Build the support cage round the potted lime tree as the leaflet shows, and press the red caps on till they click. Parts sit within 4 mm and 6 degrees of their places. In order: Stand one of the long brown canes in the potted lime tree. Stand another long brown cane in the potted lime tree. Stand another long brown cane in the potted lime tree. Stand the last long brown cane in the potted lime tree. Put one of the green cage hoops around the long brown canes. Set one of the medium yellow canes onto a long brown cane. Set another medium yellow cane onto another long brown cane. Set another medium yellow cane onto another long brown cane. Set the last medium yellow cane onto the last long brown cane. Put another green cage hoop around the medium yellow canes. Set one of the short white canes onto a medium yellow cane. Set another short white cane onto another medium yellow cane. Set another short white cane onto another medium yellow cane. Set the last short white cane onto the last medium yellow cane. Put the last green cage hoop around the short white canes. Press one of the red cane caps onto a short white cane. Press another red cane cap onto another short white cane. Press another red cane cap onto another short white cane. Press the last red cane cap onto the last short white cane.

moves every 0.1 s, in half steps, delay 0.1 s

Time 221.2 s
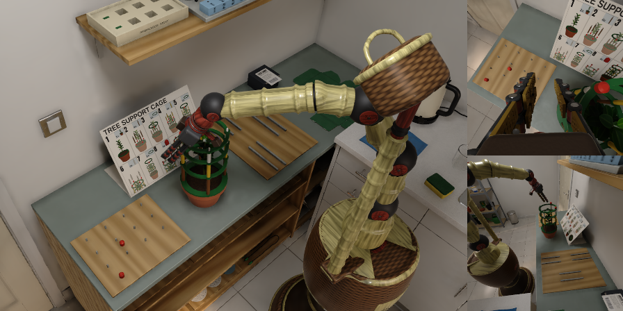C548 R467775490452587513526499597032e605693471

R448586448498486501500
R450590451498486501500
R450592454498488501500
R453594455499488503500
R453594455499488503500
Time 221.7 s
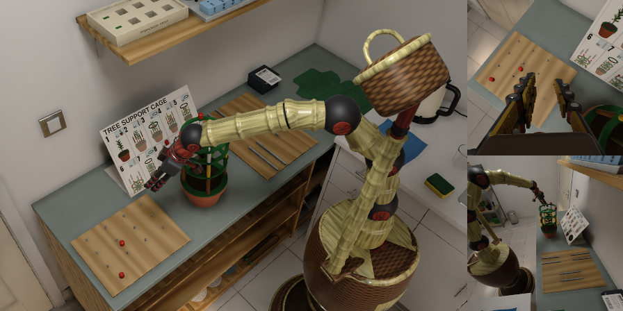C548 R453798478451587508515500599032e588701469

R454594454499488503500
R453592455499488503500
R455594455499488503500
R457590457499488503500
R460582459499490503500
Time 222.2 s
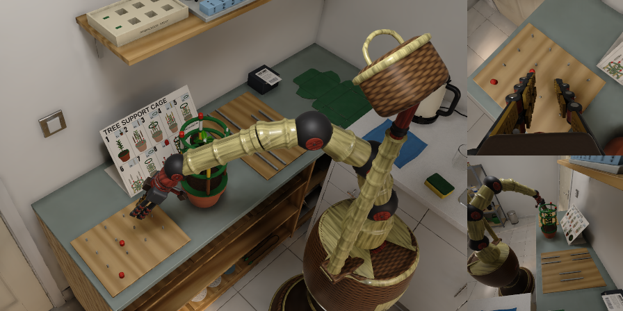C548 R440822466450587503505500600032e572714466

R464572464498492501500
R472558468500494500500
R477546477
R488524486499498503500
hold
